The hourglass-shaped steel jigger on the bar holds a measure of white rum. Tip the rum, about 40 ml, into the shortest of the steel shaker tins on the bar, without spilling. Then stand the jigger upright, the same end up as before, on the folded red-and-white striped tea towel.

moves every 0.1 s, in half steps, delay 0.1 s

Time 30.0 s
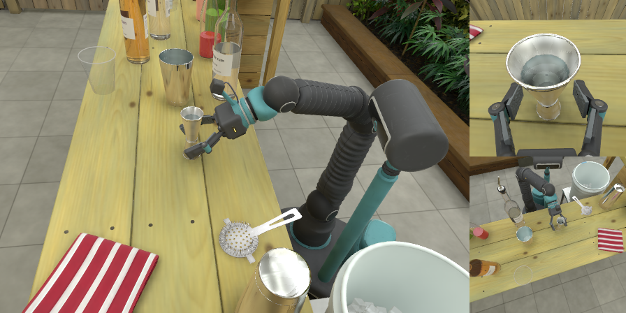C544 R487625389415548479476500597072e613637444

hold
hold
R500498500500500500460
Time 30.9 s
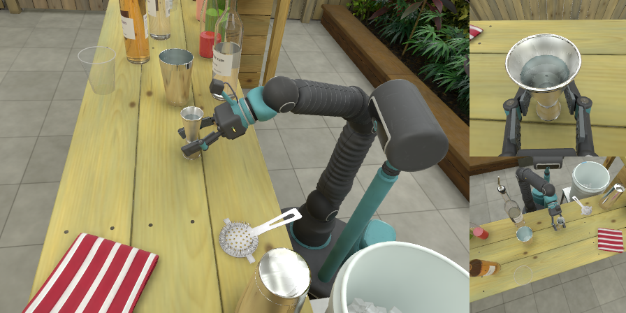C544 R487624389415548479476500597028e613637444

hold
hold
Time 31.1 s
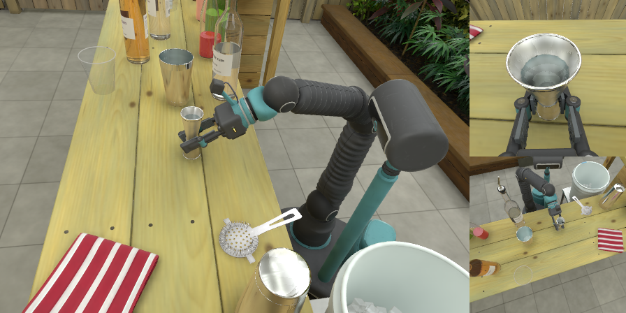C544 R487624389415548479476500597026e613637444

hold
R500496500
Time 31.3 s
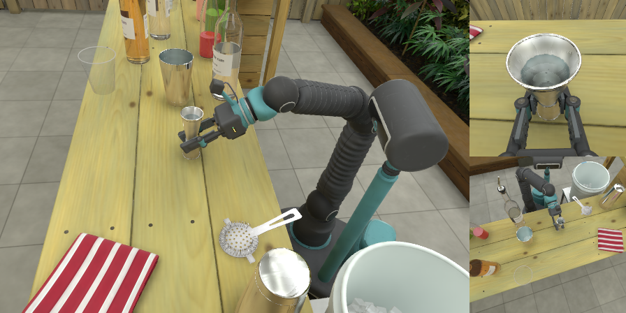C544 R487624389415548479476500597026e613637444

R500484500e500484500
R501466501e500466500
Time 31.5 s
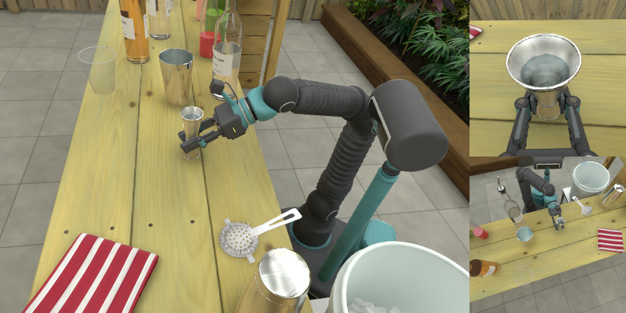C544 R487624389415548479476500597026e613637444

R501452501e499456499
R500444500e494456497
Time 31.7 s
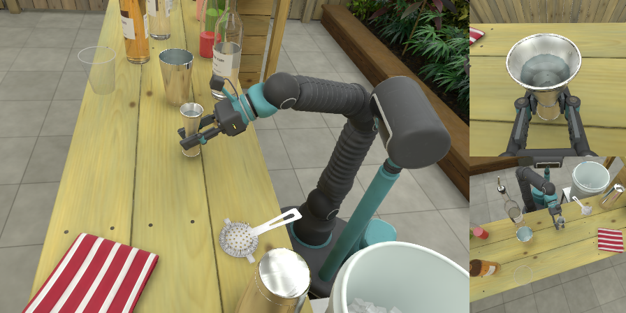C544 R487621389415548479476500597026e613633444

R500450500e497456497
R501454501e500458500
